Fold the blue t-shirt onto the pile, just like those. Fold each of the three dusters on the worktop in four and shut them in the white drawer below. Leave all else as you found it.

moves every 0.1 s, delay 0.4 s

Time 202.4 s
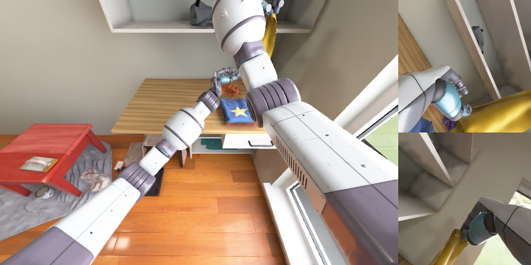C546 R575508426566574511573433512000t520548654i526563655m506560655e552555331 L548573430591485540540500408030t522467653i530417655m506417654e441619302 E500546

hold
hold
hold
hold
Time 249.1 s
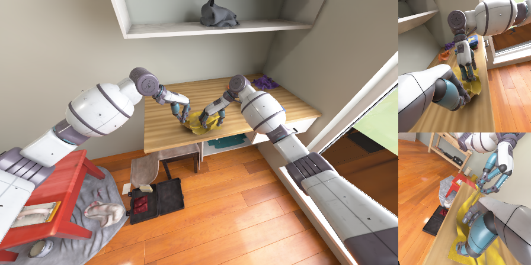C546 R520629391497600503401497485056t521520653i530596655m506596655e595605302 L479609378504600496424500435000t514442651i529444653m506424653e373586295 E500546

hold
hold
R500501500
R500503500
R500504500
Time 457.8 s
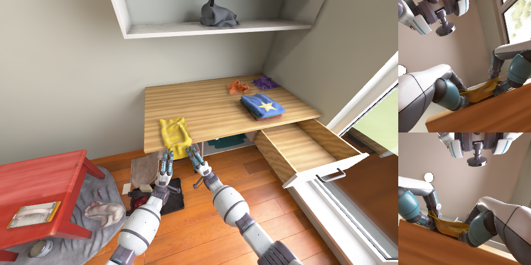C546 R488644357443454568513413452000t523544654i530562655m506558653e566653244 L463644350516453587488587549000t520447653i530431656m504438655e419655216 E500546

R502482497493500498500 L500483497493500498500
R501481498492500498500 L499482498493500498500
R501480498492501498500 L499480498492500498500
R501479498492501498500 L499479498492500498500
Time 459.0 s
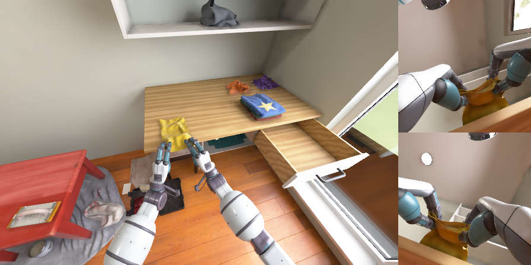C546 R488625356441479578506403478000t523544654i530562655m506558653e579654227 L463625349513479597494597522000t520447653i530431656m504437655e416653197 E500546

R499472518489500497500 L496472516489500497500
R499472519489500498500 L497471518489500497500
R499471521489500497500 L497471520489500497500
R500471521489500497500 L497471520489499497500
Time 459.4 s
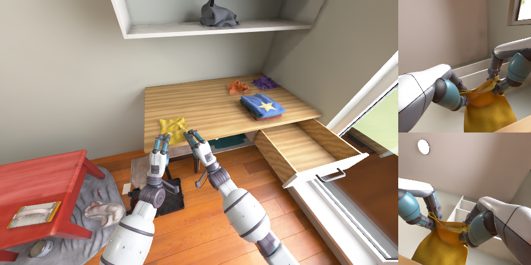C546 R487615359440493580502400493000t523545654i530562655m506558653e582653226 L463615353513493599498600507000t520447653i530431656m504437655e420654195 E500546

R500470521489500497500 L498471519489499497500
R500471519489501497500 L498471519489500497500
R500470518490501497500 L498471517489500497500
R500470517490500497500 L498471516490500497500e542500534
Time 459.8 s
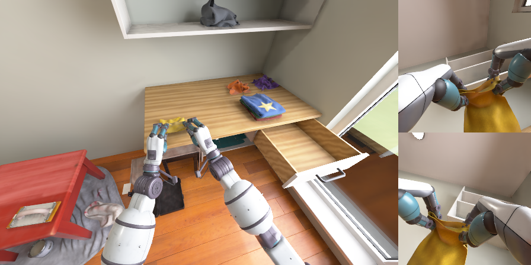C546 R487604367440508580498400508000t523545654i530562655m506558653e582653232 L462604361513508599502600492000t520447653i530431656m504437655e430656199 E500546

R501471517491500498500 L499471516491500497500e528498537
R502471516491500498500 L499471517491499498500e517497540
R501472516492500497500 L499471516491499498500e513496541
R502471516492500497500e489491531 L500471515492500498500e508495542
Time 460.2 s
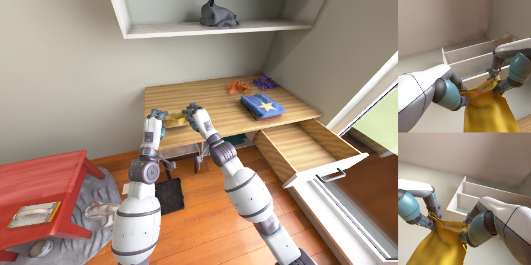C546 R486593375441522578494403523000t523545654i530562655m506558653e579652241 L462593369514523596506597476000t521446653i530431656m504437655e450658210 E500546

R503472516492500498500e489490531 L501472515492500497500e503494543
R502473516492500498500e498485534 L501473515492499498500e497492544
R503474516492500498500e509480537 L501473515492499498500e492491544
R504474515492501498500e508479536 L502473515492500498500e487489545
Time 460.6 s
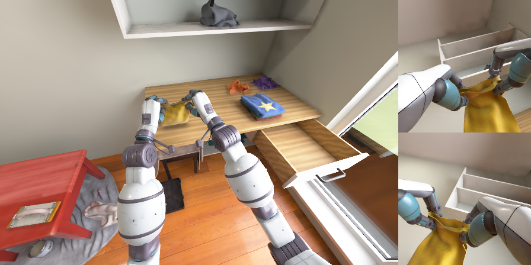C546 R487582382442534574491407535000t523545654i530562655m506558653e576648253 L462582376514534593509593464000t521446653i530431656m504437655e459657225 E500546

R503475514493500498500e504480533 L502475514493500498500e483488544
R502476514493500498500 L502476513493500498500e480487542
R503478514493500498500 L501477513493500498500e477486541
R503478513494500498500 L502477513494500499500e475484540
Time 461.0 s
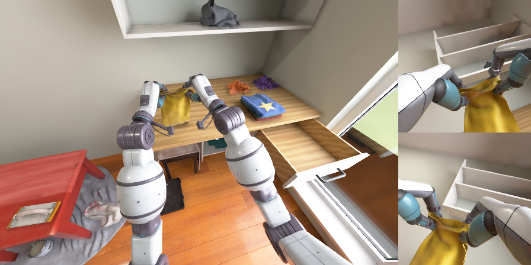C546 R488571388443543570488412546000t523545654i530562655m506558653e575643267 L463572382515544589512588454000t521446653i530431656m504437655e458654243 E500546

R503480512494500498500 L502479512494500499500e473483537
R503481511495500498500 L502480511495500499500e472482534
R503483510495500498500 L502482510495500498500e472481531
R503486509496500498500 L501484508496500498500e473482527
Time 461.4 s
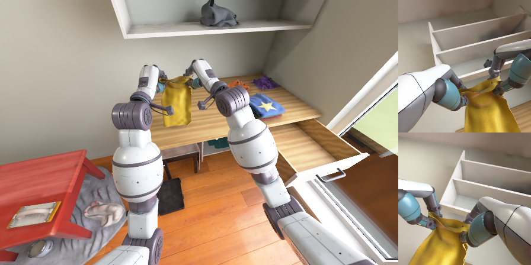C546 R489562394444552565487417554000t523545654i530563655m506558653e576635280 L464562387517552584514583446000t521446653i530430656m504437655e451648260 E500546

R502490505497500499500 L501490505497500499500e481488517
R501496502 L500496502e491495507
Le498499501
hold
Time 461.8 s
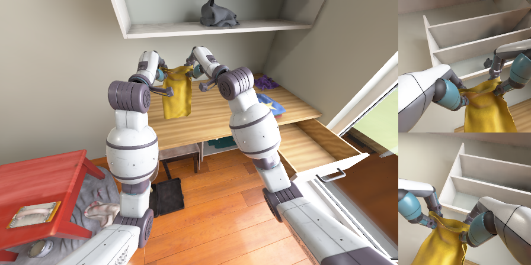C546 R490555398445558561484422560000t523545654i530563655m506558653e576627289 L465555392518558580516578440000t521446653i530430656m504437655e441641274 E500546

hold
hold
B500499500
B500496498
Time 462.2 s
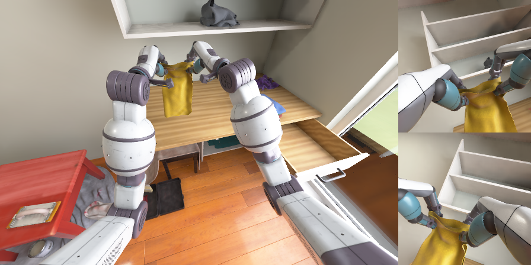C546 R490552400446560559484424563000t523545654i530563655m506558653e576624292 L466553393518560578517576437000t521446653i530430656m504437655e436638279 E500546

B500492497
B500488495
B500484493
B500481492
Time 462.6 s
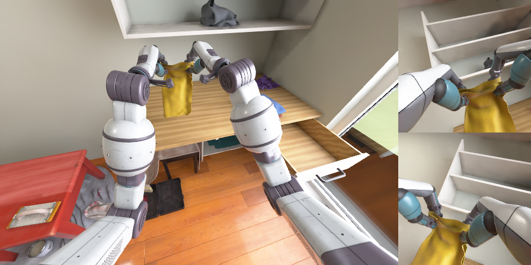C546 R490552400446560559484424563000t523545654i530563655m506558653e576624292 L466553393518560578517576438000t521446653i530430656m504437655e436638279 E500546

B499477491
B499474489
B499471488
B500469487
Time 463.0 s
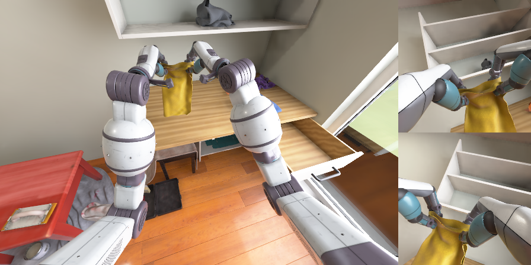C546 R490552400446560559484424563000t523545654i530563655m506558653e576624292 L466553393519560578517576438000t521446653i530430656m504437655e436638279 E500546

B500466486
B500464485
B499463484
B499461484
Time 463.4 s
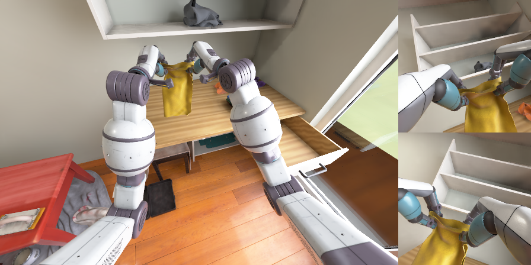C546 R490552400446560559484424562000t523545654i530563655m506558653e576624292 L466553393519560578517576438000t521446653i530430656m504437655e436638279 E500546

B499460483
B499459483
B499460483
B499460483
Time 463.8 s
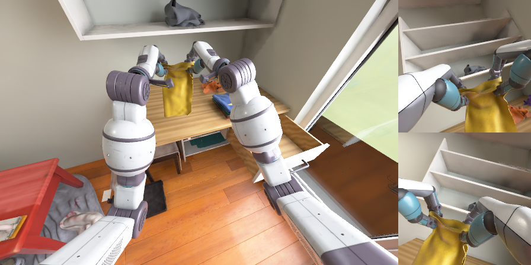C546 R490552400446560559484424563000t523545654i530563655m506558653e576624292 L466553393518560578517576437000t521446653i530430656m504437655e436638279 E500546

B499460484
B499461484
B499462484
B499464484
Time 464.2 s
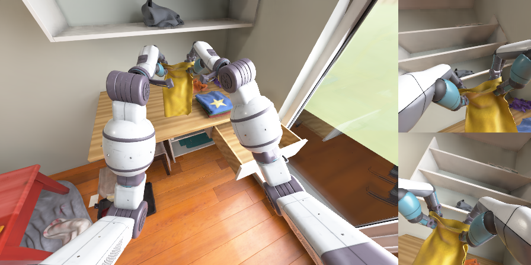C546 R490552400446560559484424563000t523545654i530563655m506558653e576624292 L466553393518560578517576438000t521446653i530430656m504437655e436638279 E500546

B500466486
B500468487
B500470488
B499473489
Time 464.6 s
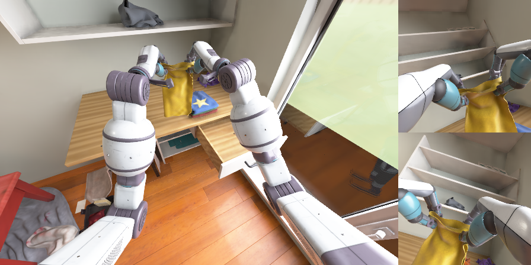C546 R490552400446560559484424563000t523545654i530563655m506558653e576624292 L466553393518560578517576438000t521446653i530430656m504437655e436638279 E500546

B499477490
B499480492
B500484493
B500487495
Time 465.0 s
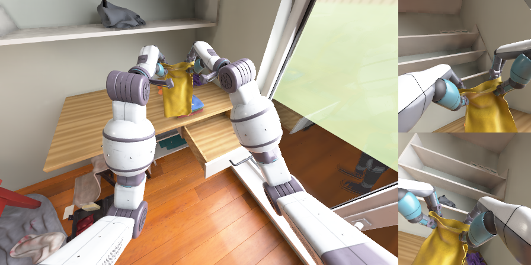C546 R490552400446560559484424563000t523545654i530563655m506558653e576624292 L466553393518560578517576438000t521446653i530430656m504437655e436638279 E500546

B500491496
hold
hold
hold
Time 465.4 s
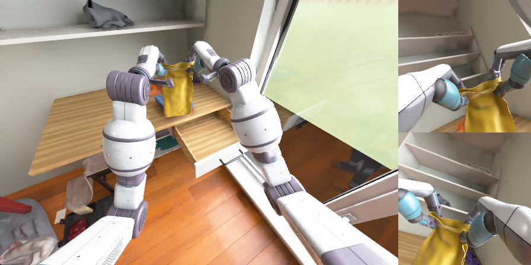C546 R490552400446560559484424562000t523545654i530563655m506558653e576624292 L466553393518560578517576438000t521446653i530430656m504437655e436638279 E500546

hold
hold
hold
hold
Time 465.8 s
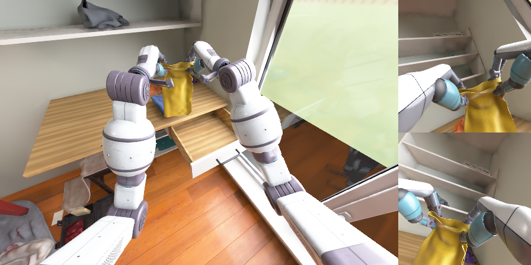C546 R490552400446560559484424562000t523545654i530563655m506558653e576624292 L466553393518560578517576438000t521446653i530430656m504437655e436638279 E500546

hold
hold
R500500500
hold
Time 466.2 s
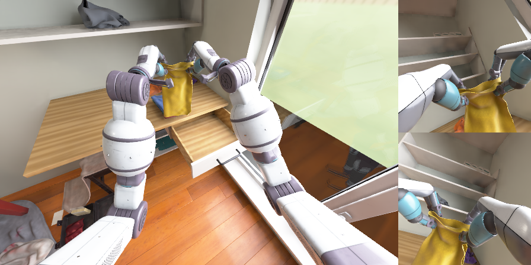C546 R490552400446560559484424563000t523545654i530563655m506558653e576624292 L466553393518560578517576438000t521446653i530430656m504437655e436638279 E500546

hold
hold
hold
hold
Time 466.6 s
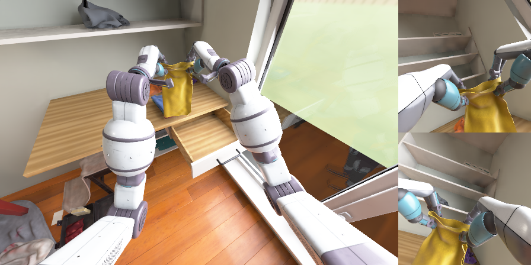C546 R490552400446560559484424563000t523545654i530563655m506558653e576624292 L466553393518560578517576438000t521446653i530430656m504437655e436638279 E500546

R511502500500499500500 L511502499500499500500e497499501
R522505500499498500500 L523504497499498500500e494498502
R530507499499498500500 L531505496499498500500e489496504
R531507499499498500500 L532506496499498500500e484493507
R531508499499497499500 L532508496499498500500e483491509
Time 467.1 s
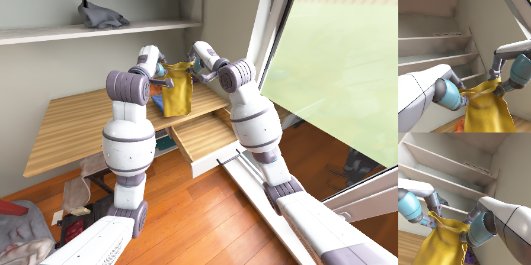C546 R490552400446560559484424563000t523545654i530563655m506558653e576624292 L466553393518560578517576438000t521446653i530430656m504437655e436638279 E500546

R531509500499497499500 L532508496499498499500e484489512
R533511499498497499500 L535509496499498499500e486487514
R534512499498497500500 L536511496498497500500e488486516
R534512499498497500500 L535512495498497500500e497488514
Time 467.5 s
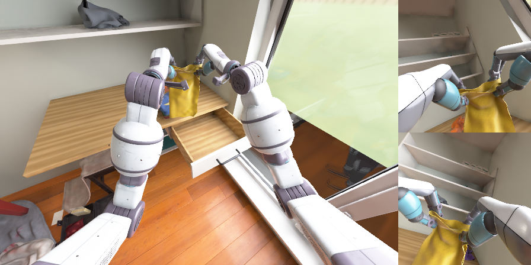C546 R500555399445561557482424563000t523545654i530563655m506558653e586624289 L476555392516561578519576437000t521446653i530430656m504437655e432637280 E500546

R533514498498497500500 L534513495498497500500e502490513
R532515497499497500500 L534514494498498499500e505491512
R531516497499497499500 L533514494498497499500e505490513
R529517497498496499500 L531516493498497500500e501487515
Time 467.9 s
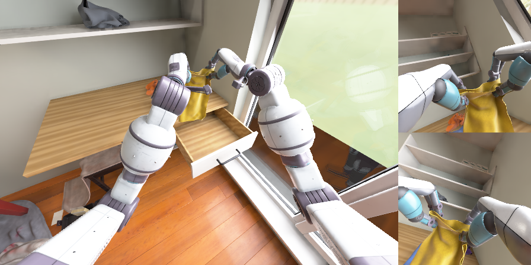C546 R514559398443562554479426563000t523545654i530563655m506558653e601622284 L490559390514562578522575437000t521446653i530430656m504437655e426632286 E500546

R527517496498496499500 L529517492498497500500e499485517
R524520494498496500500 L526519492498497499500e506493510
R522520493498496500500 L524519491498497499500e517502501
R519521492498496499500 L520520490498497500500e520508495
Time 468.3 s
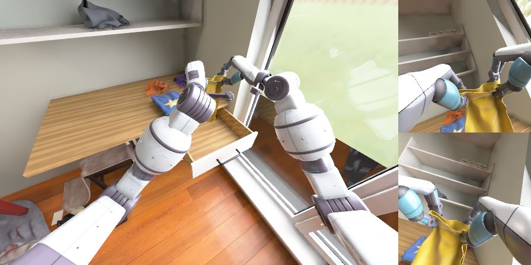C546 R527565397441564550476427564000t523545654i530563655m506558653e613619276 L504565387511563577525573436000t521446653i530430656m504437655e428628291 E500546

R516521491498497499500 L517521489497497500500e517510492
R511524489497498499500 L512523488497497499500e513511489
R508524488497498499500 L509525486497498499500e508511487
R506528486497499498500 L507528486497499499500e503513485
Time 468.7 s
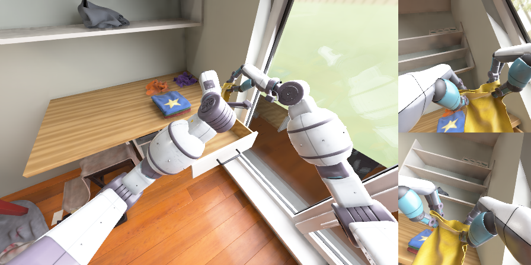C546 R537573394439565545472429564000t523545654i530563655m506558653e623617268 L515573384508565576529571436000t521446653i530430656m504437655e431626294 E500546

R507530486497500498500 L507530486496500499500e502514483
R507532487496500498500 L507531487496500498500e500514482
R506532489496499499500 L506532488496500498500e499513482
R504532491496499499500 L504532492497500499500e498511483
